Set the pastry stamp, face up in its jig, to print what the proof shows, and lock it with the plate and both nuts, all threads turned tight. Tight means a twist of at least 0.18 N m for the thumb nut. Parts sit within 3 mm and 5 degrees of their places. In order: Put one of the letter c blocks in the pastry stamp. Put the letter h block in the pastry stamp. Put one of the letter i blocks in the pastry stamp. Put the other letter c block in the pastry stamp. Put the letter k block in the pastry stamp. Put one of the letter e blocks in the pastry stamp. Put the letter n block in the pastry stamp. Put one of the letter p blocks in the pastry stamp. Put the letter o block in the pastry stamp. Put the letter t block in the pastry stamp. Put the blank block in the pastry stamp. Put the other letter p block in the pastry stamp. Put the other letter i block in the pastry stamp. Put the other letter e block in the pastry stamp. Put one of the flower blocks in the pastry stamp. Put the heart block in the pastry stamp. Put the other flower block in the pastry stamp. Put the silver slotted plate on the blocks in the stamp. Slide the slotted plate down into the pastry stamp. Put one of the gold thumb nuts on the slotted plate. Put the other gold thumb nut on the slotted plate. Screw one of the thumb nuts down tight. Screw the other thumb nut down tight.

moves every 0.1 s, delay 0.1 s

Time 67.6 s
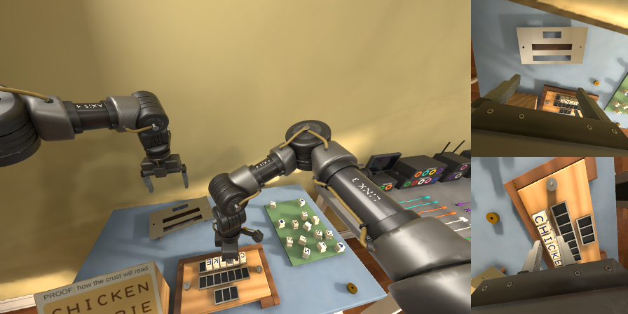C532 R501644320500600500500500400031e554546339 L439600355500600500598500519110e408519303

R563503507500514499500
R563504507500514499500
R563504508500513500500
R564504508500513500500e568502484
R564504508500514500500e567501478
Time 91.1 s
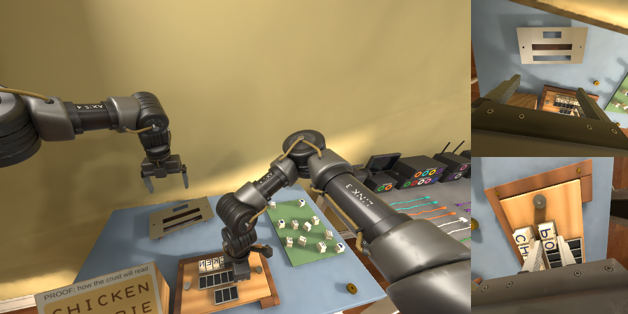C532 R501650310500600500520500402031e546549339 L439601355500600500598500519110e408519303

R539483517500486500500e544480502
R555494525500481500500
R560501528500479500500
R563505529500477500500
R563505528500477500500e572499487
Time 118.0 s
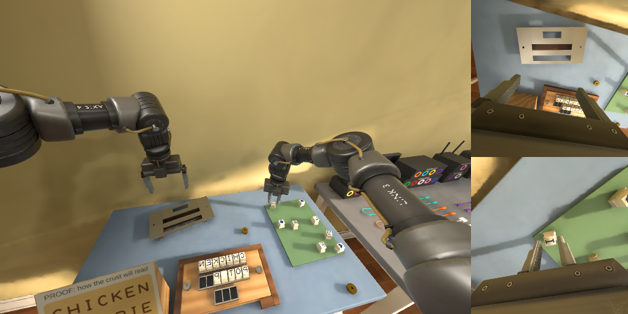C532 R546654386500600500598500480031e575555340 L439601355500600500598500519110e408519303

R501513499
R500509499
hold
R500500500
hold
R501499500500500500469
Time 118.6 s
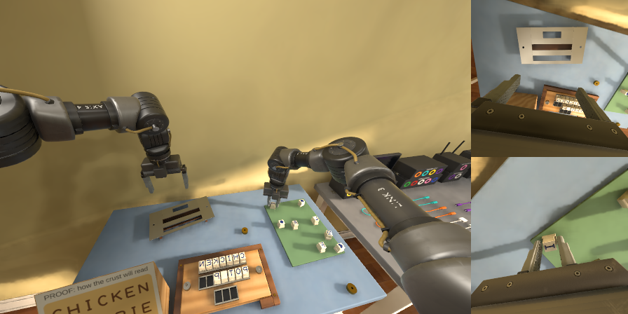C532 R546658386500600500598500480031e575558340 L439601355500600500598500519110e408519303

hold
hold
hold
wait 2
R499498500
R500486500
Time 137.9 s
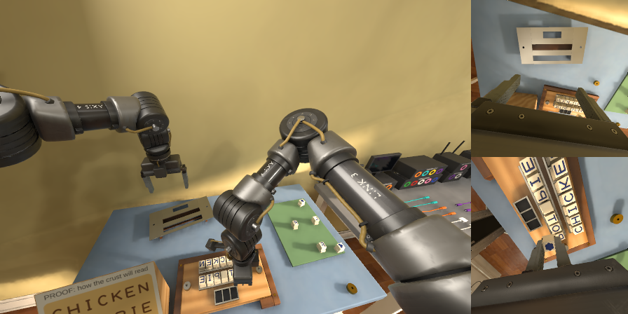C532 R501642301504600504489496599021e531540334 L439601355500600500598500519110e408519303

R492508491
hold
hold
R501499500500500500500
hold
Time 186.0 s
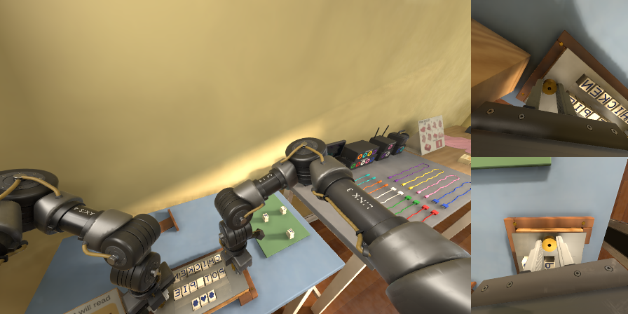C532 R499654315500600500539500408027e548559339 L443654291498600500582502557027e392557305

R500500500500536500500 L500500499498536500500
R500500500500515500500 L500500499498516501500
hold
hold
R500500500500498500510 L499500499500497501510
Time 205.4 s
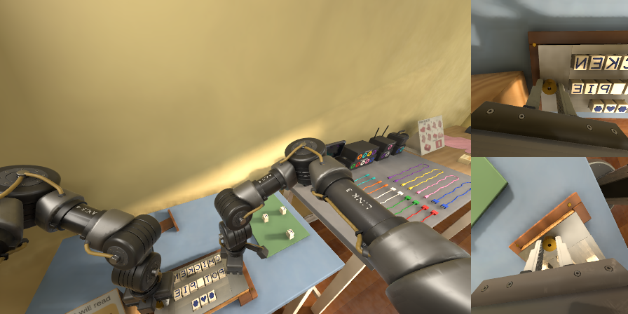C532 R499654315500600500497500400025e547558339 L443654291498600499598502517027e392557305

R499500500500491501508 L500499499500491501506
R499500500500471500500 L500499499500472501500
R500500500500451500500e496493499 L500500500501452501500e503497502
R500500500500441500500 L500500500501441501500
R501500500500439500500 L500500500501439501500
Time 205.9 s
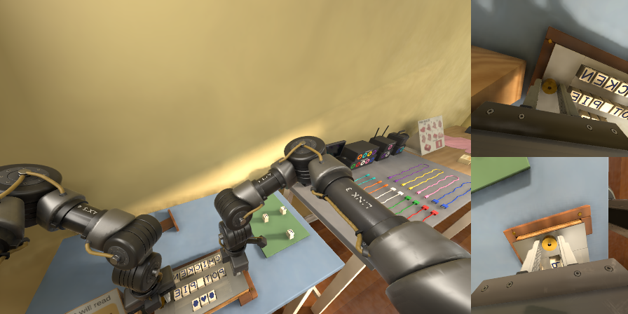C532 R499654315500600500553500415033e546556339 L443654290497600498572503570033e393556306

R500500499500439500500e495491499 L500499500502439501500
R500500500500438500500 L500500500502438501500
R500499500500439500500 L500500500502439501500e502498502
R501500500500439500500 L500500500501439501500
R500499500500439500500e496489499 L500499500501440501500
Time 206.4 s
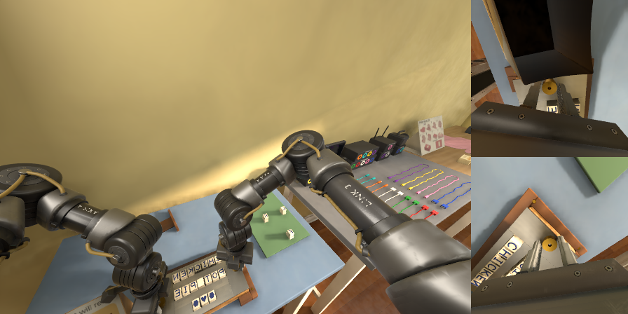C532 R499654315500600500600500509033e544552339 L443654291497600498471501596033e394556306

R500500500500440500500 L500500500502440501500
R500500499500440500500 L500500499502439501500e501499501
R500500499500439500500 L500500499502439501500
R500499500500439501500e496489498 L500499500502439501500
R500500500500439500500 L500500500502439501500
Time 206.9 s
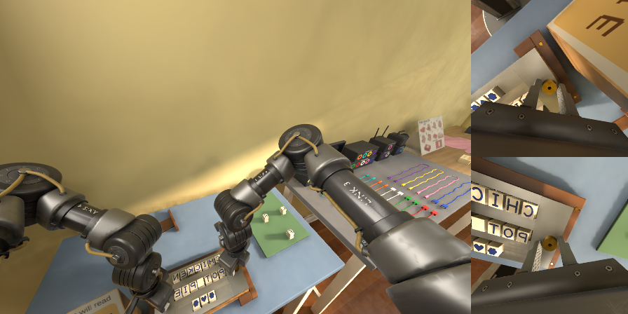C532 R499654315500600500538500592033e541547338 L443654290497600499402498518033e393556306

R500499501500440500500 L500499500502440501500e502497501
R500500500500442500500 L500500500501442501500
R500500500500463500500 L500500500501463500500
R501501499500485500500 L501501500500485500500
R500499500 L500499500
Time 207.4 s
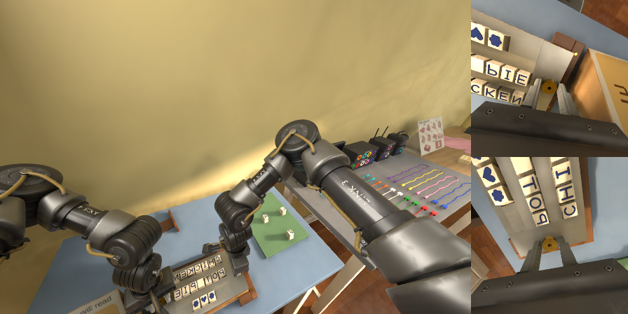C532 R499655315500600500464500593033e539545337 L443655291498600499416497446033e393557306

L500499500500500500500
R500499500500501500467 L500500500500501500467
R500500500500503500500 L500500500500503500500
R500500500500509500500 L500500499500509500500
R500500501500528500500 L500500499499528500500
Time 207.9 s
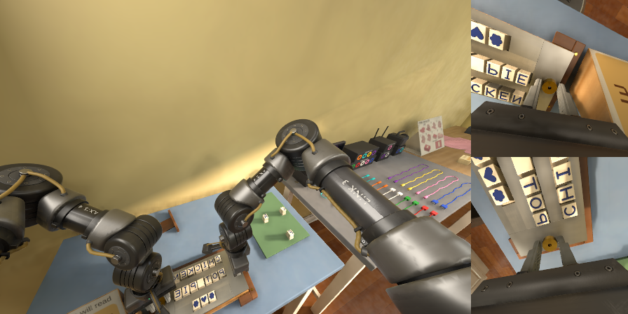C532 R499655315500600500469500595027e540545337 L443655291498600499413497450026e393557306

R500500500500548500500 L500500500499548499500
R500500500500559500500 L500500500498559499500e498500501
R500500500500561500500 L500500500498561499500
R500500500500562500500e505507502 L500500500499562499500
R500500500500562500500 L500500500499562499500
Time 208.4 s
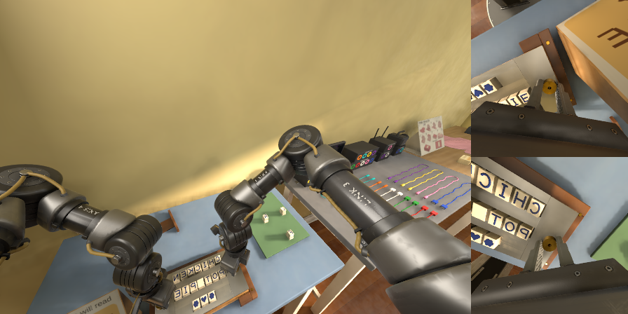C532 R499655315500600500562499578027e542550338 L443655290497600499410498545025e393557306

R500500500500560500500 L500500500498561499500e500499501
R500500499500562500500 L500500500498562499500
R500500499500562500500e503506501 L500500500497561499500
R500500499500562500500 L500500500497561499500
R499500499500561500500 L500500499497561499500
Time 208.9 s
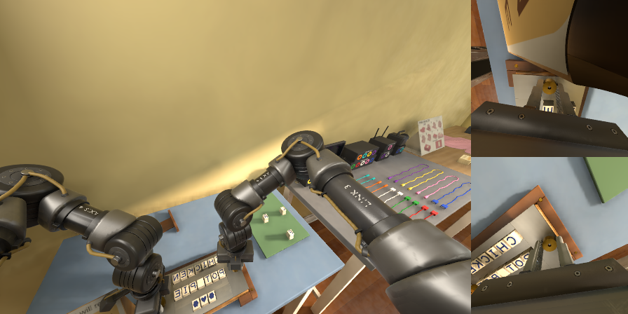C532 R499655315500600500598500481027e544554339 L443655291497600499498501600025e393558306

R499500499500561500500 L500500499497561499500e498499501
R499500499500561500500 L500500499497562499500
R499500500500561500500e503508501 L500500499497561499500
R499500500500562500500 L500500499497562500500
R499500500500557500500 L500500499498557500500e502499501
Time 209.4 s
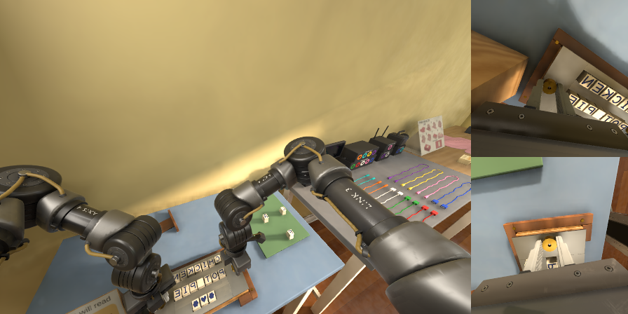C532 R499654315501600500529500404027e547557339 L443654291498600499588503548025e393557305

R499500500500536501500 L500500499498537500500
R499500500500515501500
hold
hold
R499500500500497500510 L500500499499497500510
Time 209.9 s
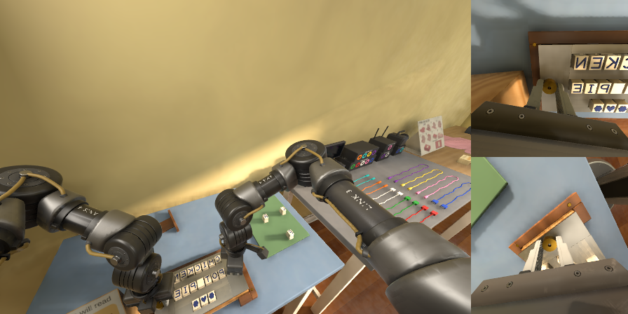C532 R499655315500600500496500400027e548560339 L443655291497600499598503517025e393557305

R499500500500490500506 L500500499500491501508
R499500500500471500500 L500500499500471501500
R500500500500451500500e498492500 L500500500501452501500
R500500500500441500500 L500500501501442501500
R500500500500439500500 L500499500502439501500e500498501
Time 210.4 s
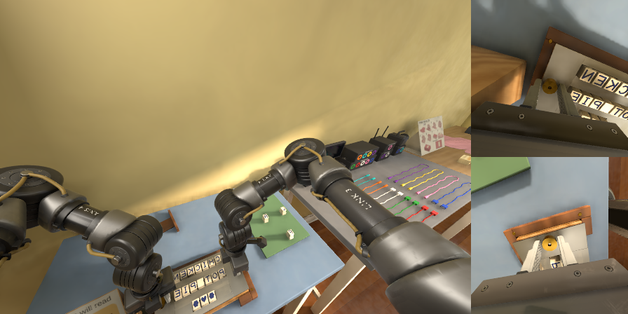C532 R499655315500600500553500415033e546557339 L443655290497600498572503569033e393558306

R500499500500439500500 L500499500502438501500
R500499500500439501500e496489499 L500500500502439501500e501498501
R501500500500438500500 L500500500502439500500
R500500500500439500500 L500499500502440500500
R500500499500439500500 L500500500501439501500e500498501
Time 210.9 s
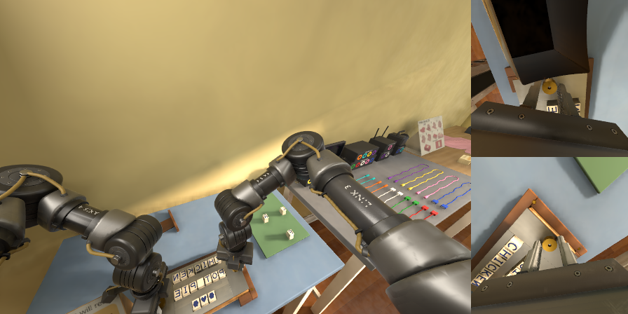C532 R499655315500600500600499509033e544553339 L443655291498600499472501596033e393557305

R500499500500440500500 L500500500501439501500
R500499500500439500500e496489499 L501500500502438501500
R500500499500439501500 L500500499502439501500
R500500499500439500500e496490499 L500500499502439501500
R500499500500439500500 L500499500501439501500
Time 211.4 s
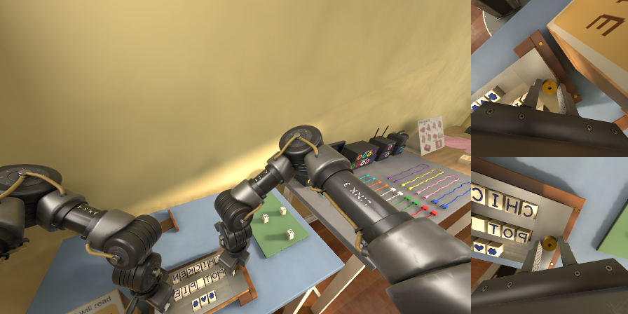C532 R499655315500600500539500592033e542549338 L443655290498600499402498519033e393557305

R500500500500439500500e494489498 L500500500501439501500e502498501
R500500500500442500500 L500500500502442501500
R500500500500463500500 L500499500501463501500
R500500500500486500500 L500500500500486500500
R501500500500498500500 L500500500
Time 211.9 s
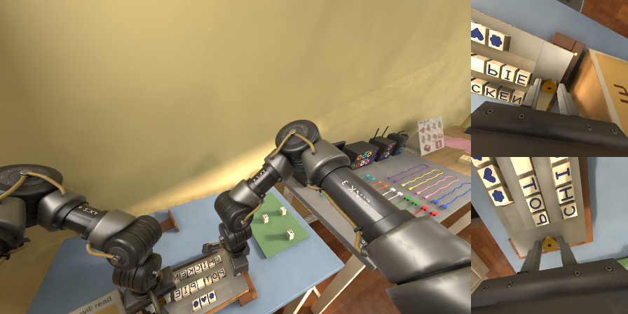C532 R499655315500600500464500593033e539546337 L443655291498600498416497446033e393557306

L500500500500500500500
hold
R500500500500501500467 L500500500500501500467
R500500500500503500500 L500500500500503500500
R500500500500509500500 L500500500500509500500
R500500500500528500500 L500500500500528500500
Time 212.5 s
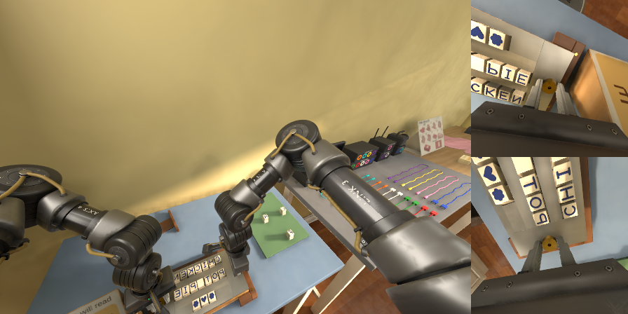C532 R499655315500600500467500594026e540546337 L443655291498600498415497448027e393557306

R500500500500548500500 L500500500499548499500e500499501
R500500500500558500500e505507502 L500500500498558499500
R500500500500561500500 L500500500498562499500
R500500500500561500500 L500500500498561499500
R500500500500562500500e506509502 L500500499498561499500
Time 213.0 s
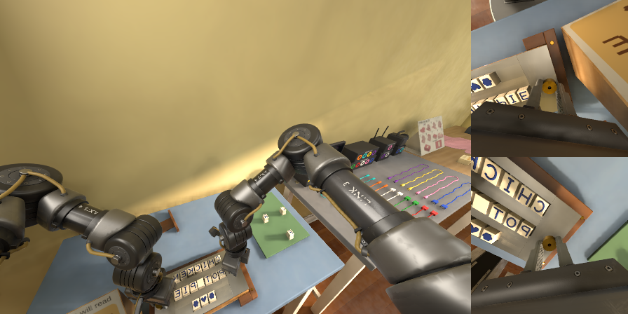C532 R499655315500600500552500585025e542550338 L443655291497600498406498534027e393557306

R500500500500562500500 L500500499498561499500
R500500500500561500500e504508501 L500500499498561498500e498498499
R500500500500561500500 L500500499497562498500
R500500500500561500500 L500500499497561499500
R500500500500561500500e504508501 L500500499497561499500
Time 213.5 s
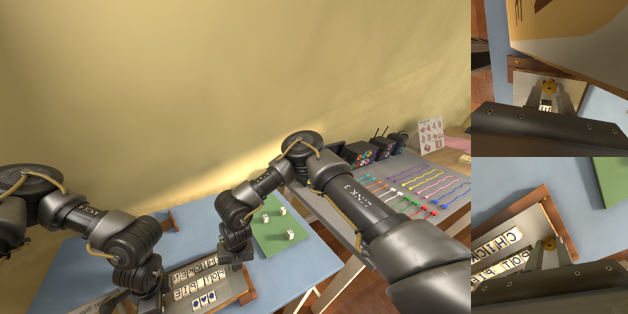C532 R499655315500600500600500493025e545555339 L443655291497600499487501599027e394557306

R500500500500561500500 L500500499497561499500
R499500500500561500500 L500500499497560499500
R499500500500561500500e503507501 L500500499497561500500e501499501
R499500500500561500500 L500500499497561500500
R499500500500556500500 L500500499498557500500
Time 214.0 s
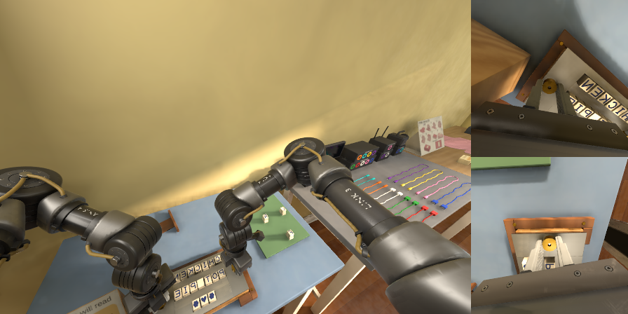C532 R499655315500600500539500408025e547559339 L443655291498600499582502557027e393558305

R499500500500536500500 L500500499498536500500
R499500500500515500500 L500500499499515501500
L500500499499503501500
hold
hold
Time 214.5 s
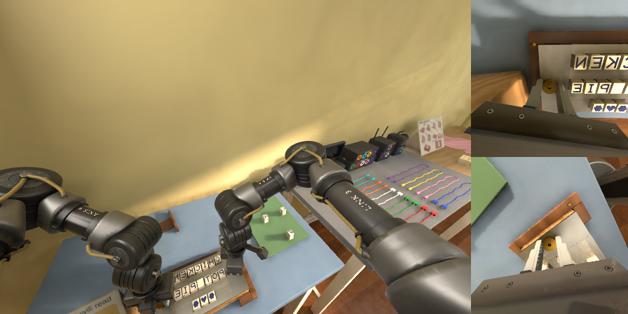C532 R499655315500600500497500400025e547561339 L443655291498600499599503517027e393559305

R499500500500497500510 L500500500499497501510
R499500500500491500508 L500500499500490501506
R499500500500472500500e498492500 L500500499500472501500e503497502
R499500500500454500500 L500500500501454501500
R500499500500444500500 L500500501501445501500
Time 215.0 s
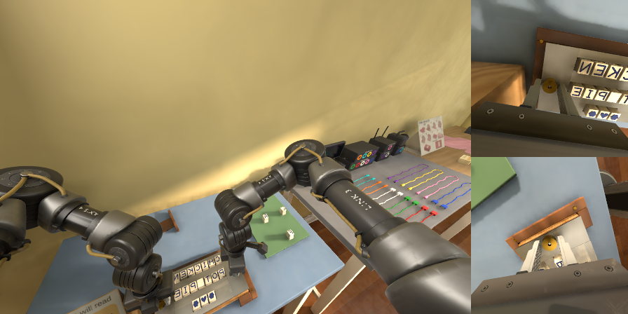C532 R499655315500600500531500405033e546558339 L443655290497600499586503550033e393557306

R500499500500442500500 L500499500501443501500e501497500
R501500500500443500500 L500500500501443501500
R500500499500442500500e497491500 L500500500502442501500
R500500499500443500500 L500500500502443501500
R500499500500443500500e496491499 L500499500502443501500
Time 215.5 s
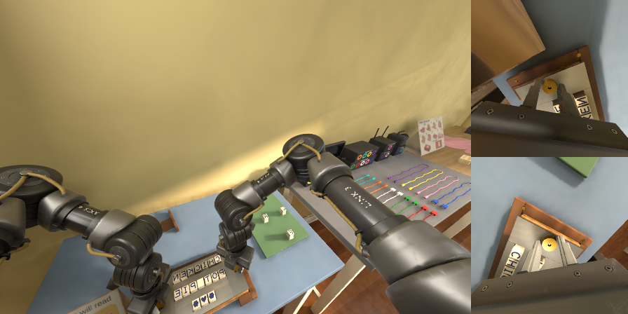C532 R499655315500600500597500477033e545554339 L443655290497600498503502600033e393557306

R500500500500442500500 L500499500502442501500
R500500500500442500500e495490499 L500500500501442501500e501498501
R501500500500443500500 L501500500501443501500
R500499500500443500500 L500500500502443501500
R500500499500443500500e496490499 L500500499502443501500
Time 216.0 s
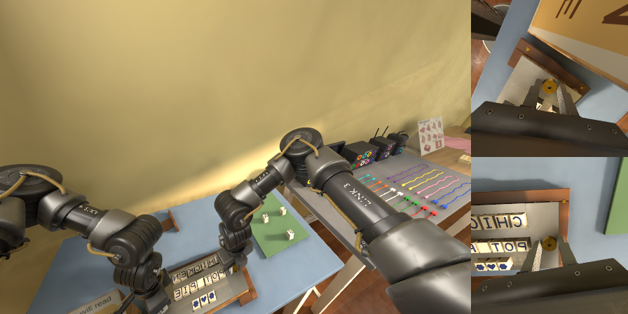C532 R499655315500600500570499571033e542550338 L443655291497600498416499554033e393557306

R500500500500446500500 L500500500502446501500
R500499500500465500500 L500500500501465500500
L500500500500486500500
R500500500
R500500500500500500500
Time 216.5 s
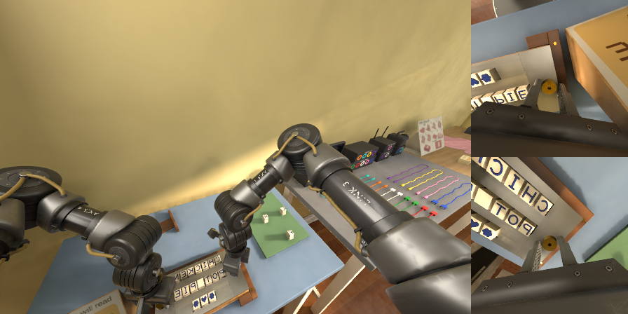C532 R499655315500600500526500597033e541548338 L443655290498600498400498505033e393558305

hold
R500500500500500500467 L500500500500501500467
R500500500500503500500 L500500500500503500500
R500500500500509500500 L500500499500509500500
R500500500500528500500 L500499499500527499500e501497502
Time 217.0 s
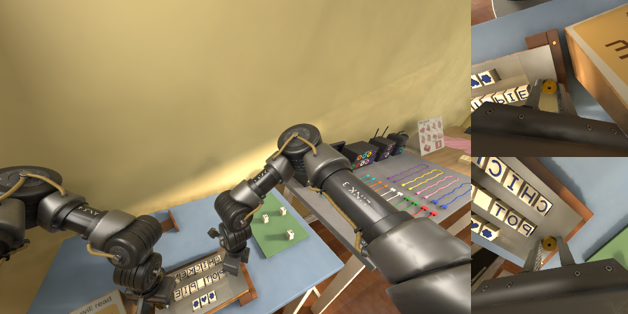C532 R499655315500600500531500595027e541549338 L443655291498600498401498511026e393558305

R500500500500547500500 L500500500499546499500
R500500500500556500500e505506502 L500500500498556499500
R500500500500558500500 L500500500498559499500
R500500500500558500500 L500500499498559499500
R500500499500559500500 L500500499498559499500e500499501
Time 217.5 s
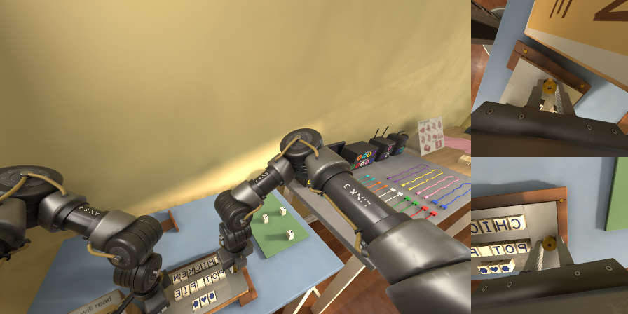C532 R499656315500600500595500533027e544553339 L443656291497600499449500586025e393558306

R500500500500561500500 L501500499498561499500
R500500499500561500500e504508501 L501500499498562499500
R499500499500559500500 L500500499498560499500
R499500499500556500500 L500500499498557499500
R499500500500536500500 L500500499499537499500
